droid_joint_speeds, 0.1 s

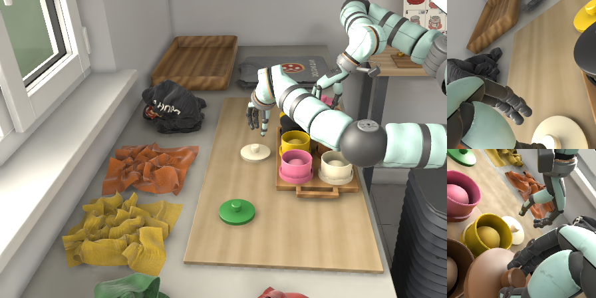R joints 114 67 -70 134 106 -103 119, 465 -96 145, -1 0 -100, 99 14 -1, 18, tips 13 22 104, 20 52 106, 6 53 105. L joints 106 31 -67 66 109 -70 18, 648 -61 95, -1 0 -100, -52 85 1, 33, tips 13 -17 104, 20 -62 106, 5 -62 105. Torso joints 119. Base. Camera 603 987 690, 12 -84 -53, -99 -11 -5

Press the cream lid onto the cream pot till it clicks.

[0.48, -0.85, -0.52, -0.20, 0.19, -0.37, 1.22, 0.96, 0.000, 0.000, 0.000, 0.000, 0.000, 0.000, 0.000, 0.000, 0.000, -0.17, -0.12, 0.13, -0.28, 0.10, 0.02, -0.58, 0.59, 0.000, 0.000, 0.000, 0.000, 0.000, 0.000, 0.000, 0.000, 0.000, 0.000, 0.000, 0.000, 0.00]
